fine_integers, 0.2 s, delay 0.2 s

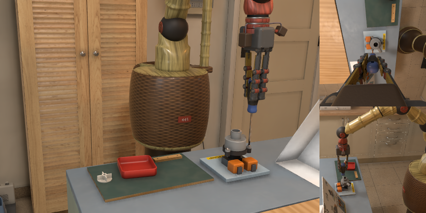R 692 -6 239, -1 3 -100, -100 -7 0, 30. Base. Camera 1520 -568 445, -91 32 -26, 32 95 2
69161,-560,23875,-22886,21259,370,3043,0,0,0

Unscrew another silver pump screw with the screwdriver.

69430,-383,23629,-30116,8495,386,2100,24,-15,-1
